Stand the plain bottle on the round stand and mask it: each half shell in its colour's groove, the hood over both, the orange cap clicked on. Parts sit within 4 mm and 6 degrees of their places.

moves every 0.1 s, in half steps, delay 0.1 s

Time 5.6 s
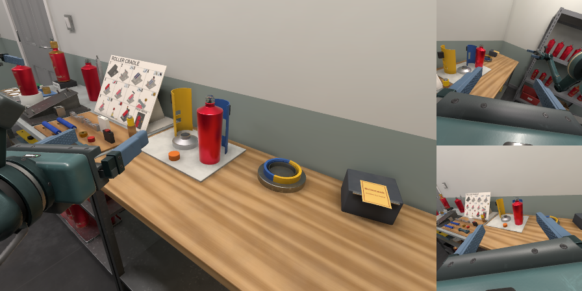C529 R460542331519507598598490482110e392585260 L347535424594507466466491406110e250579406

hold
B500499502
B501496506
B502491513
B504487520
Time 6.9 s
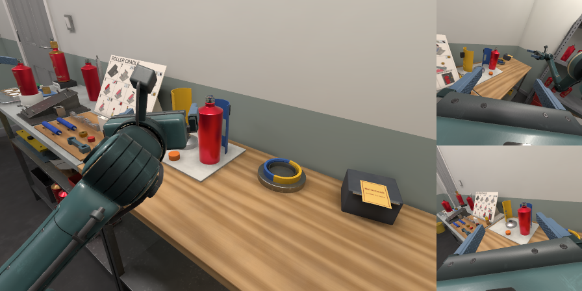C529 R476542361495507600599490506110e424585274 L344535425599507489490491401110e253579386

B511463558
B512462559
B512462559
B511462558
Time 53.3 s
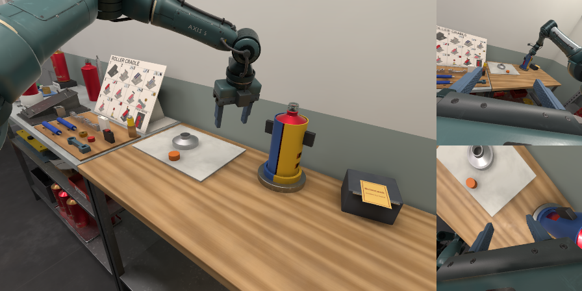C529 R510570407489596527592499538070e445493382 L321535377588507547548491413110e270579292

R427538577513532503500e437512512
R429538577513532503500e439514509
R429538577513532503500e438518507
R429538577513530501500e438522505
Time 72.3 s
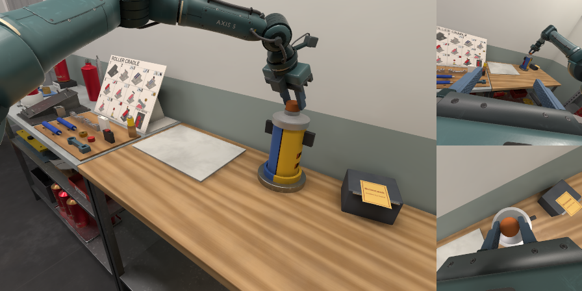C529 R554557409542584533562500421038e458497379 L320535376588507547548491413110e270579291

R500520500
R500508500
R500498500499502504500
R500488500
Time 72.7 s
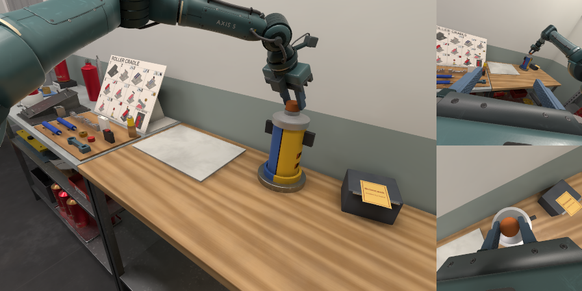C529 R554557409542585533562500421038e458497379 L321535377588507547548491413110e270579291

R500486498
hold
R498492500
hold
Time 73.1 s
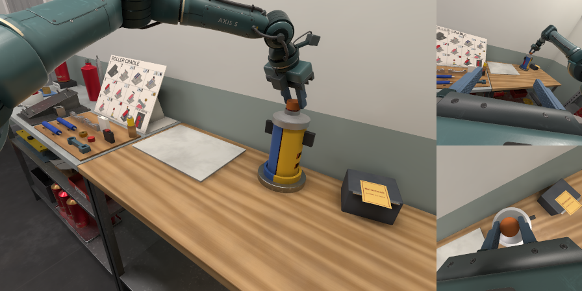C529 R555556409541585532561501421038e458496379 L321535377588507547548491413110e270579292

hold
hold
R498502498
R498508498500500500522
R498508500
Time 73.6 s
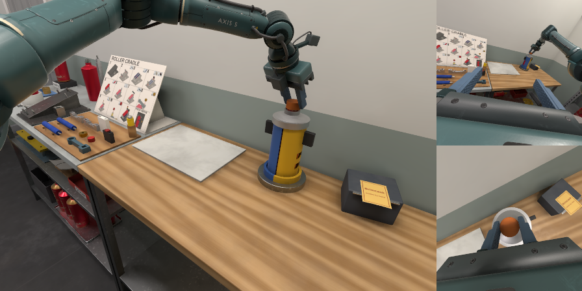C529 R555556409541585532561501421038e458496379 L321535377588507547548491413110e270579292

hold
R500502498
hold
hold
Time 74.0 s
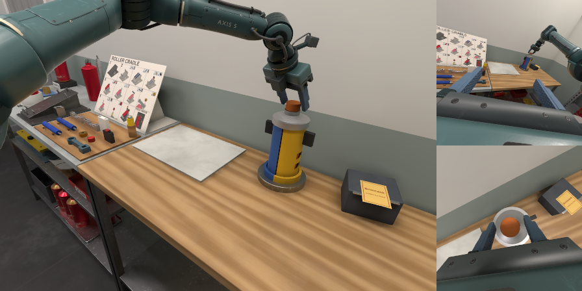C529 R554557409541585532561501421060e458497379 L321535377588507547548491413110e270579291

R500498498
R490480492e491478496
R480458484500500500506
R471434478
R467420472500500500512
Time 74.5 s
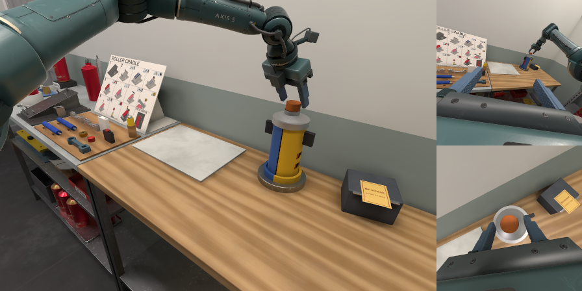C529 R553554408541585532561501421060e456493378 L321535377588507547548491413110e270579292

R465408471e458448487
R465404471500500500506e459448482
R470420476
R478444482
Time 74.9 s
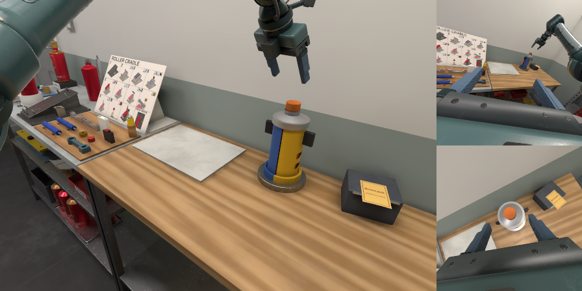C529 R545534402541585533561501421080e447482376 L321535377588507547548491413110e270579292

R490474492
R497492497
hold
hold
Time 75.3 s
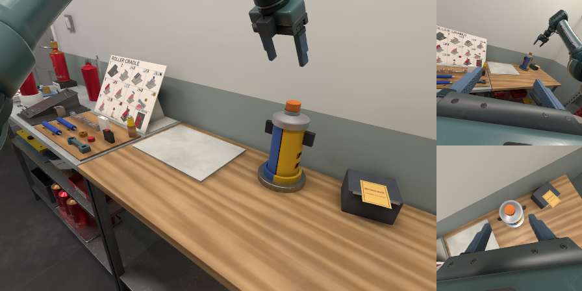C529 R542527399541585532561501421080e444479375 L321535377588507547548491413110e270579292

hold
hold
hold
hold
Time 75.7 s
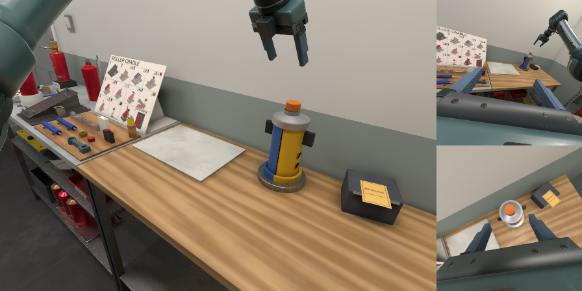C529 R542526399541585532561501421080e444479375 L321535377588507547548491413110e270579292

hold
hold
hold
hold
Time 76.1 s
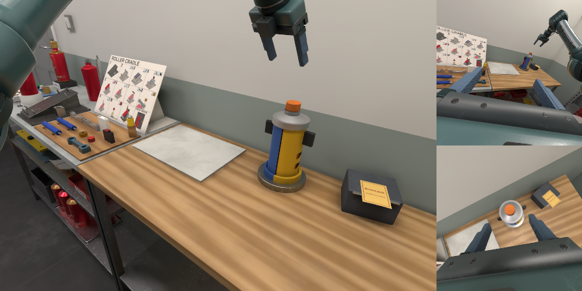C529 R542526399541585532561501421080e444479375 L321535377588507547548491413110e270579292

done
